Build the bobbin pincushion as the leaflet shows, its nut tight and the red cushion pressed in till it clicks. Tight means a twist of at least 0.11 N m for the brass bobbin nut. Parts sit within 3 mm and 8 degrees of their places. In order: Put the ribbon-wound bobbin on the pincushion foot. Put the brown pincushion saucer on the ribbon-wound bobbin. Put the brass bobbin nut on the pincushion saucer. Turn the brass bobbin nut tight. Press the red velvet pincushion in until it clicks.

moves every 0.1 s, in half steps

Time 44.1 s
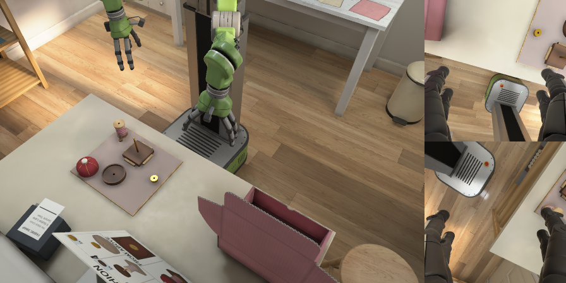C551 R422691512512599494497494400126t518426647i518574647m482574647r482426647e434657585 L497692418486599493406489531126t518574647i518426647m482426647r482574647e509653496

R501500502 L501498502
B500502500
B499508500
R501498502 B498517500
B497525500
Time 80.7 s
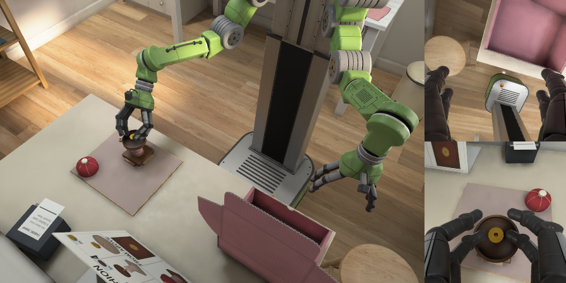C551 R431712433474570434407500537034t518475646i518525647m482524647r482476647e510673520 L583691365486599493406489531126t518574647i518426647m482426647r482574647e595652443

R498496505564460481500
R497500508571448486500i500499500
R496500511575440491500i500499500
R494500512577432499500t500501501i500499500
R494500510573422510500i500499500
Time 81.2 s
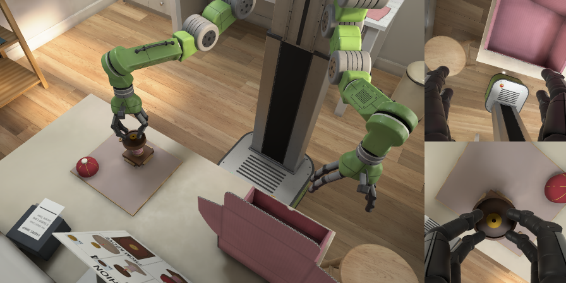C551 R431714437501599486401499488032t518476646i518524647m482523647r482477647e487659498 L582692365487599493406489531126t518574647i518426647m482426647r482574647e595652443

R492494506560412518500t500501500
R492490502543404521500
R494494496523396516500
R495498494508392507500
R495500494501390502500
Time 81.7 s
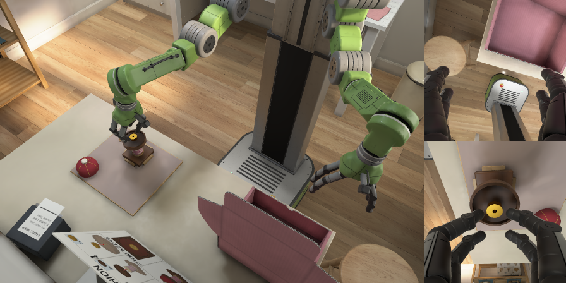C551 R428713437481598511450500414030t518477646i518523647m482523647r482477647e488659490 L583692365486599493406489531126t518574647i518426647m482426647r482574647e595652443

R496500491500390500500
R498500490500390500500
R501498488500390500500
R504500489500390500500
R506498490498390501500
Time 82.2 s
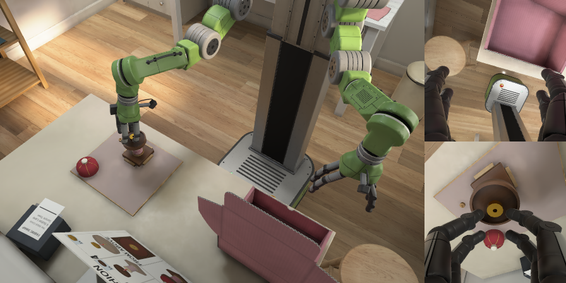C551 R428713433481598490549500413030t518477646i518523647m482523647r482477647e491666496 L583692365486599493406489531126t518574647i518426647m482426647r482574647e595652443

R510500493500390500500
R513498494500390500500
R512498497500390500500
R513500498500390500500
R512504503500390500500
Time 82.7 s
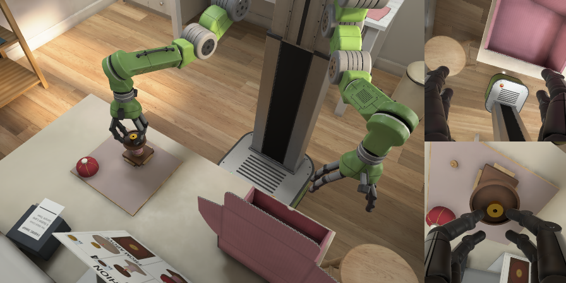C551 R431713431499598479600500497030t518477646i518523647m482523647r482477647e487666496 L583692365486599493406489531126t518574647i518426647m482426647r482574647e595652443

R513506505500390500500
R512508507499390498500
R511510510499392498500
R510510511498394501500
R508506512498402501500
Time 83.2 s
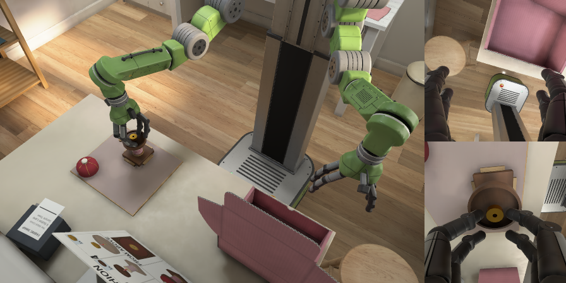C551 R435716433518598488554500584030t518477646i518523647m482523647r482477647e480663492 L583692365486599493406489531126t518574647i518426647m482426647r482574647e595652443

R505500511500424500500
R503498507500450500500
R502498504500474500500
hold
hold
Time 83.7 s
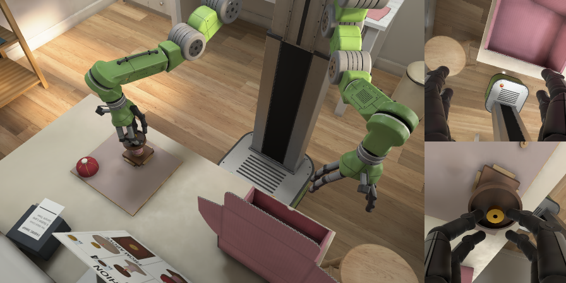C551 R435716434522598497515500599030t518477646i518523647m482523647r482477647e478661489 L583692365486599493406489531126t518574647i518426647m482426647r482574647e595652443

R504500503500504500500t500501500i500499500m500499500r500501500
Rt500506500i500493500m500493500r500507500
R503498501500504500500t500511500i500488500m500489500r500512500
R503498501500504500500t500504499i500494498m500494498r500506498
R501500502500504500500t500507497i500488495m500489495r500511495
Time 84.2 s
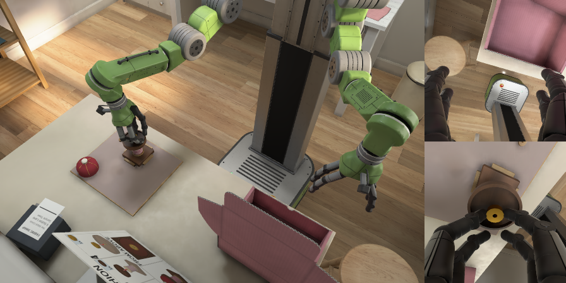C551 R436716434522598496518500598020t518482647i518518647m482515646r482486646e479661489 L583692365486599493406489531126t518574647i518426647m482426647r482574647e595652443

R501500502500504500500t500513494i500481491m500484492r500515492
R501498502500504500500t500514494i500480491m500485493r500514493
R500498500500508500500t500515494i500479491m500489496r500511496
R499498498500530500500r500509497
R498498496498556501500
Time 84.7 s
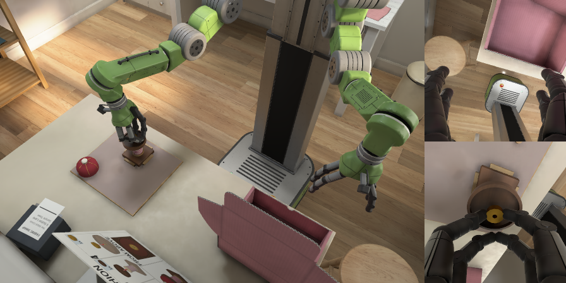C551 R436716434521597494530500595018t518483646i518517646m482506642r482494642e479662490 L583692365486599493406489531126t518574647i518426647m482426647r482574647e595652443

R497498495499582503500r500509496
R495498494501600502500
R492498493500608500500
R489498496500610500500
R488498499500610500500
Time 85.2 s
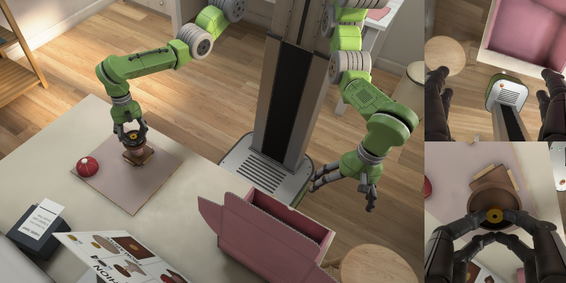C551 R433716431508598480594500535017t518483646i518517646m482506643r482494642e485665495 L583692365486599493406489531126t518574647i518426647m482426647r482574647e595652443

R489498501500610500500
R488498503500610500500
R489498505498610501500
R491498509498610501500
R492498511500610500500
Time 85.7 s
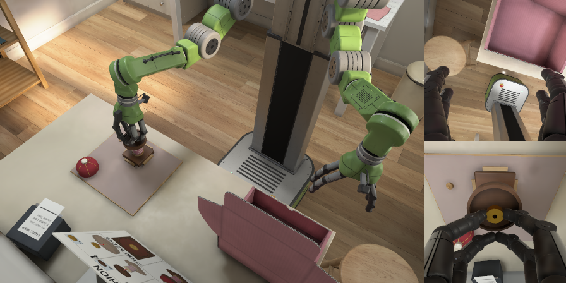C551 R429716432486598483578500437017t518483646i518517646m482506643r482494642e491666498 L583692365486599493406489531126t518574647i518426647m482426647r482574647e595652443

R493500512500610500500
R495500513500610500500
R498498514500610500500
R502498514500610500500
R504498514500610500500
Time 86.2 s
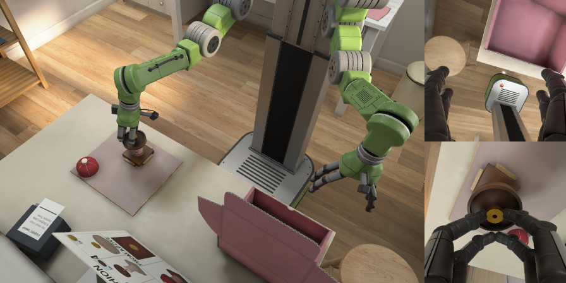C551 R428716435478598503486500401017t518483646i518517646m482506643r482494642e491661493 L583692365486599493406489531126t518574647i518426647m482426647r482574647e595652443

R507498514500610500500
R509498514500610500500
R510498511500610500500
R512498507500612500500
R514498507500612500500
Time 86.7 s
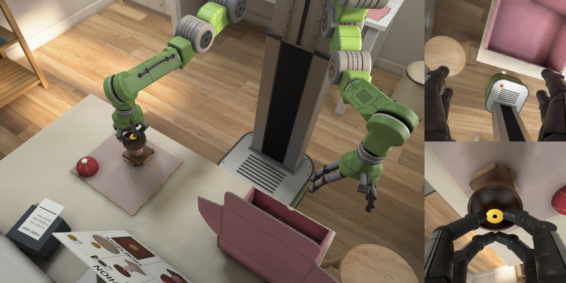C551 R430716439492598521408500462017t518483646i518517646m482506643r482494642e485651485 L583692365486599493406489531126t518574647i518426647m482426647r482574647e595652443

R513498505498610501500
R514498502498610501500
R514498498500610500500
R514498496500610500500
R511498495498610501500
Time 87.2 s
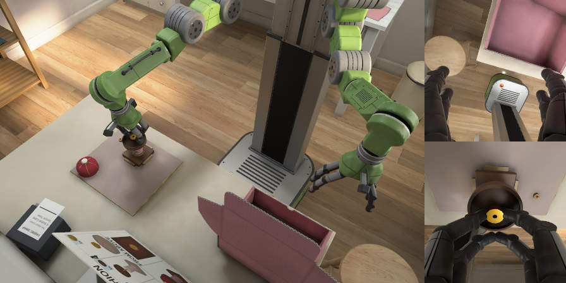C551 R434716438511598519414500551017t518483646i518517646m482506643r482494642e478640483 L583692365486599493406489531126t518574647i518426647m482426647r482574647e595652443

R507498492498606501500
R506498493500586500500
R505498496499562498500
R502498499500534500500
hold
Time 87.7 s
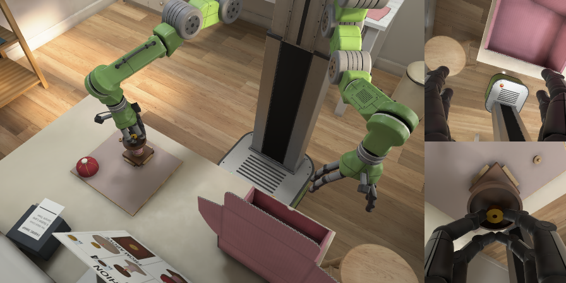C551 R436717436521598505477500597017t518483646i518517646m482506643r482494642e477639485 L583692365486599493406489531126t518574647i518426647m482426647r482574647e595652443

R501498502
hold
hold
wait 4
R502496504500498500500t500508498i500489497m500495498r500505498e500506500
R500496504500496500500t500499500i500499500m500499500r500501500e500514500 Le499500498
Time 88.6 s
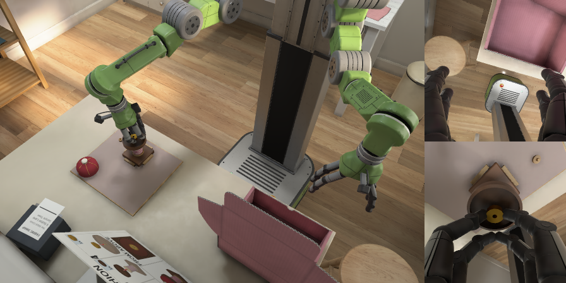C551 R436716436521598505476500597018t518483646i518517646m482506643r482494643e477639485 L583692365486599493406489531126t518574647i518426647m482426647r482574647e595652443

R500498504500494500500i500501500m500501500r500499500e500514500 Le499496498
R502498504500490500500t500499500i500502500m500502500r500498500
R500498504500468500500t500499500m500502500r500498500
R499498507500444500500t500498500i500503500m500503500r500497500
R496500511500416500500t500496500i500504500m500510502r500490502
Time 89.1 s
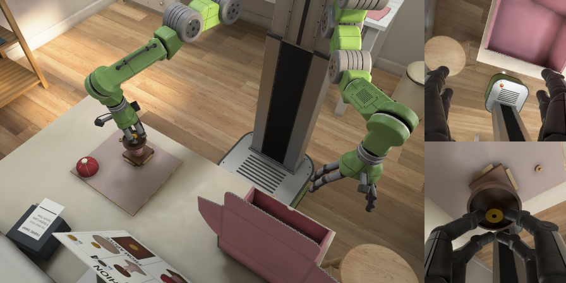C551 R435716437519598511453500588024t518479647i518520646m482509643r482491643e477641484 L583692365486599493406489531126t518574647i518426647m482426647r482574647e595652443

R494500512500398500500t500496500i500504500m500512503r500489503
R492498511500390500500t500499500i500502500m500510503r500490503
R491498509500388500500m500506502r500494502
R489498505500388500500m500504501r500496501
R488498503500388500500
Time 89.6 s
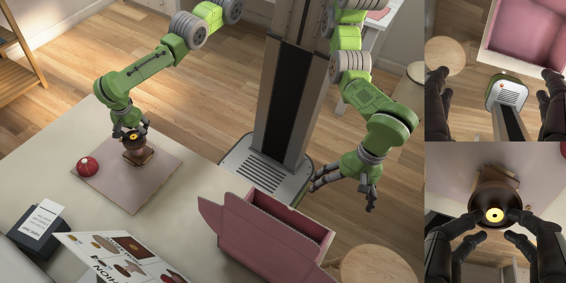C551 R432716439504598521402500517030t518477647i518523646m482521647r482479646e482648484 L583692365486599493406489531126t518574647i518426647m482426647r482574647e595652443

R488500499500388500500
R488500497500388500500
R489500496500388500500
R492498493500388500500
R496498491500388500500
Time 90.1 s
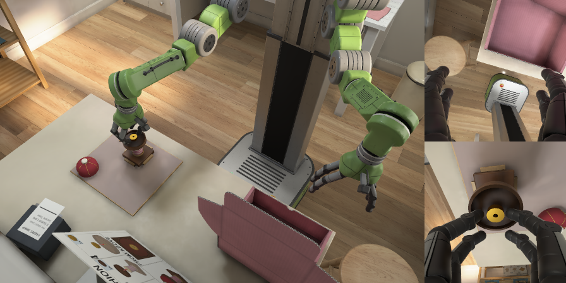C551 R428716437482598512445500417030t518477647i518523646m482523647r482477647e488659490 L583692365486599493406489531126t518574647i518426647m482426647r482574647e595652443

R498500490500388500500
R499500489500388500500
R501500488500388500500
R502500490500388500500
R505498491500388500500
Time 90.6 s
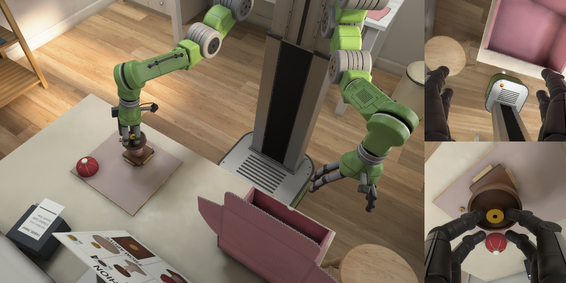C551 R428716433481598490545500411030t518477647i518523646m482523647r482477647e491665496 L583692365486599493406489531126t518574647i518426647m482426647r482574647e595652443

R509498491500388500500
R513498494500388500500
R514500496500388500500
R513498498498386501500
R512498503499388498500
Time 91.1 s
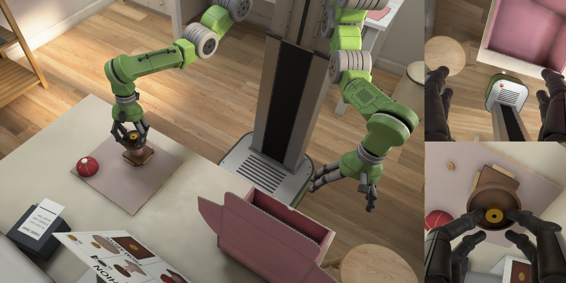C551 R432716431499598478600500495030t518477647i518523646m482523647r482477647e488666497 L583692365486599493406489531126t518574647i518426647m482426647r482574647e595652443

R513498505500388500500
R512498507500388500500
R511498510500392500500
R509498509500412500500
R505498506500436500500
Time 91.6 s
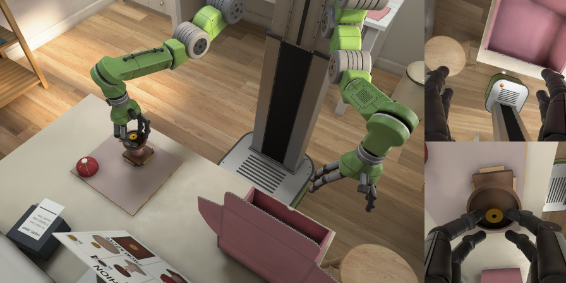C551 R435716433517598487559500580030t518477647i518523646m482523647r482477647e481662492 L582692365486599493406489531126t518574647i518426647m482426647r482574647e595652443

R503498505500466500500
hold
hold
hold
R503498501500502500500t500503500i500497500m500497500r500503500
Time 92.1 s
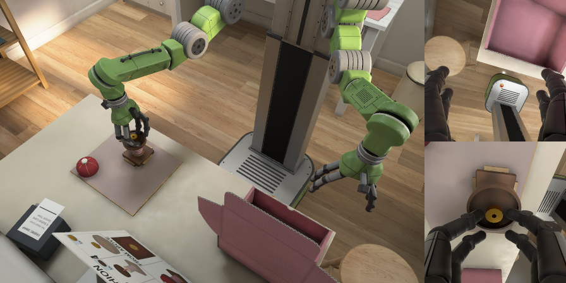C551 R435716433519598490547500588030t518477647i518523646m482523647r482477647e480662491 L583692365486599493406489531126t518574647i518426647m482426647r482574647e595652443

R502500499500504500500t500509500i500492500m500491500r500508500
Rt500504500i500497500m500497500r500503500
R501498502500504500500t500505498i500493498m500493498r500507498
R501500502500504500500t500509495i500486494m500487494r500513494
R501500502500504500500t500514494i500480491m500481491r500519491
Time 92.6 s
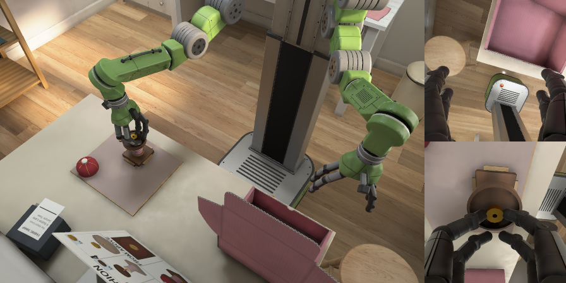C551 R435716433519598489550500587018t518483646i518517646m482509643r482491643e480662491 L583692365486599493406489531126t518574647i518426647m482426647r482574647e595652443

R501498502500504500500i500481492
R501498502500508500500t500514495i500480493m500491497r500509497
R497498499498530501500
R496498497498558501500
R494498496500584500500
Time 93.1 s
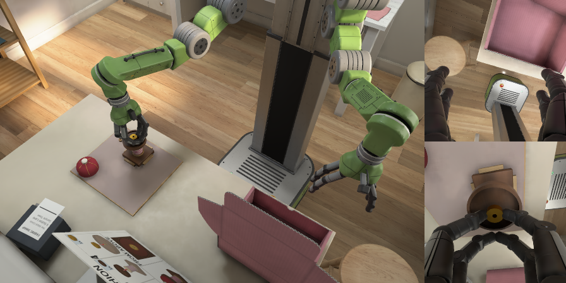C551 R434716432514598484574500567017t518483646i518516646m482506643r482494642e482663493 L583692365486599493406489531126t518574647i518426647m482426647r482574647e595652443

R489498496500602500500
R488498497500608500500
R488500499500610500500
R488500503500612500500
R489500505500612500500
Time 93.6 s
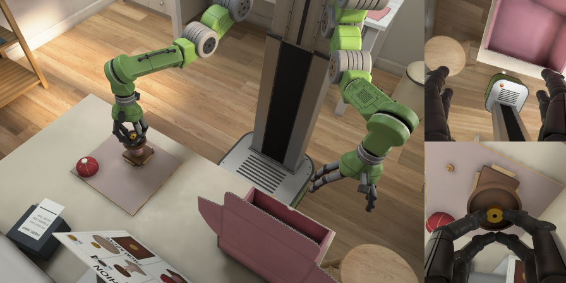C551 R431716431496598479598500481018t518483646i518517646m482506643r482494642e488665497 L583692365486599493406489531126t518574647i518426647m482426647r482574647e595652443

R490500507500612500500
R492500511500612500500
R493498512500610500500
R495498513501610502500
R498498514501612502500
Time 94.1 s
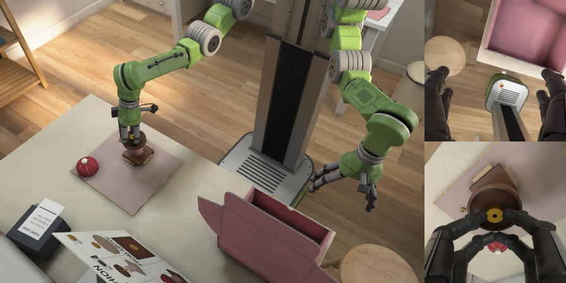C551 R428716433480598493533500405017t518483646i518517646m482506643r482494642e491663495 L583692365486599493406489531126t518574647i518426647m482426647r482574647e595652443

R501500515498612501500e491484476
R503500516498612501500e485482474
R505498515500610500500
R509498514500610500500
R511498510500612500500i500480491m500491495r500509496
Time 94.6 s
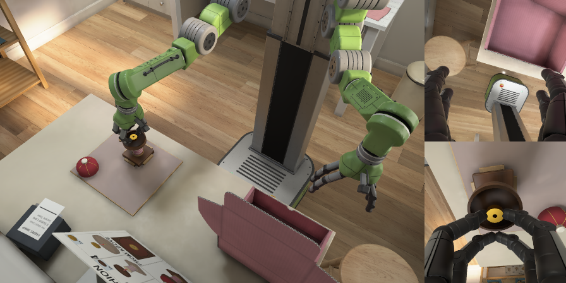C551 R429716438485598516427500432017t518483646i518517646m482506643r482494642e488656489 L583692365486599493406489531126t518574647i518426647m482426647r482574647e595651443

R513498509500612500500
R512498507500612500500
R513500505499612498500e469468481
R514498502499612498500e473484489
R514498498500612500500e475490494
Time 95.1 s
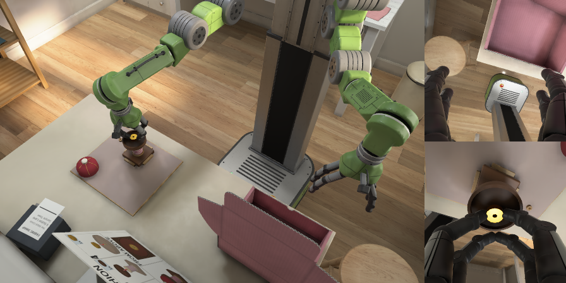C551 R433716439507598521404500529017t518483646i518517646m482506642r482494642e481647483 L583692365486599493406489531126t518574647i518426647m482426647r482574647e595652443

R514498496500612500500e480492500
R513498494500612500500e486496507
R509498491500608500500e490500511
R506498493500588500500e494498512
R504498494500564500500
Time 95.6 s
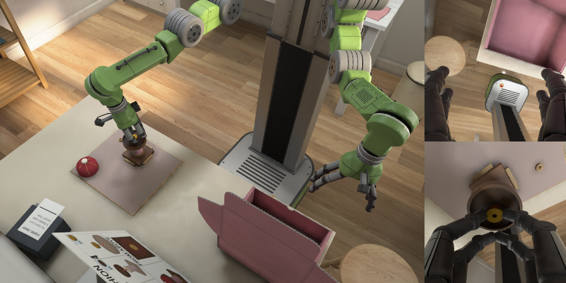C551 R436716436521598508466500594017t518483646i518517646m482506642r482494642e477646485 L583691365486599493406489531126t518574647i518426647m482426647r482574647e595652443

R501498497500534500500
hold
R501498502
hold
Rt500511496i499485494m500494497r500507497
R502498504500498500500t500504499i500495498m500498499r500502499
R502498504500496500500t500499500i500501500m500501500r500499500
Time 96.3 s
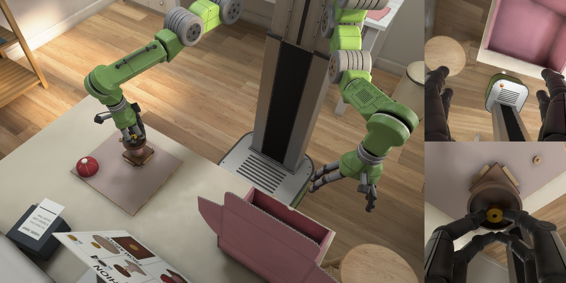C551 R436716436522597506475500597018t518482646i518517646m482506642r482494642e477645486 L583692365486599493406489531126t518574647i518426647m482426647r482574647e595651443

R501500502500494500500t500499500i500501500m500501500
R501500502500490500500t500498500i500501500m500501500r500498500
R501498506500470500500t500498500i500502500m500502500r500498500
R498498510498442501500t500496500i500504500m500507501r500493501
R496498511498416501500t500496500i500504500m500511503r500489503
